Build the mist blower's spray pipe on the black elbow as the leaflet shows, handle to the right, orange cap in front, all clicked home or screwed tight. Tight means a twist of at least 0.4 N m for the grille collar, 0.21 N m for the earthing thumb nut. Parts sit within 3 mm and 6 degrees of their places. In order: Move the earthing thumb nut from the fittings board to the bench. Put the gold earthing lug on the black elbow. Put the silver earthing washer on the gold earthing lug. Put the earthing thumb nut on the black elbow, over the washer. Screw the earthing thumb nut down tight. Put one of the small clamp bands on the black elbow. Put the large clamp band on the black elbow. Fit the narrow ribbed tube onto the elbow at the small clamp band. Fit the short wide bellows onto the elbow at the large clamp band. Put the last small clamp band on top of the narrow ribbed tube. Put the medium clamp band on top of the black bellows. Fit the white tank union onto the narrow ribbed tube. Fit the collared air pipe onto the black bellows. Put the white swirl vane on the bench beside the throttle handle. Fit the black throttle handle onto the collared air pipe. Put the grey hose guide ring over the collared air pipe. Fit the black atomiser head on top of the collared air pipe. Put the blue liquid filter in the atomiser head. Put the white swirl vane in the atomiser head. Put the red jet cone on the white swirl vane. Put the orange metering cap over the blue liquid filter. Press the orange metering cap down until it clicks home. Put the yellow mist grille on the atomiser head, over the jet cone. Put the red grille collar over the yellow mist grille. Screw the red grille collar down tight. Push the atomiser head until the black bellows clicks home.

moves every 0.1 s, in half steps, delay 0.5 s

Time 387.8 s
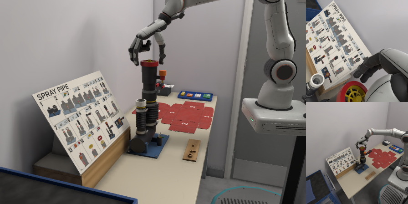C518 R495544536500600500406500466098t521507677i534626678m509626678r486557594l470556584e626468535

R501500502499418498500
R503500501499418498500
R503500501499424496500
R504500499499432496500
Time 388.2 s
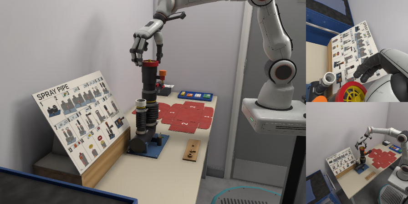C518 R495544535499600501428500431098t521507677i534626678m509626678r486557594l470556584e618470538

R504502499499444496500
R504500501501450496500
R503500501501460496500
R502502499499480496500
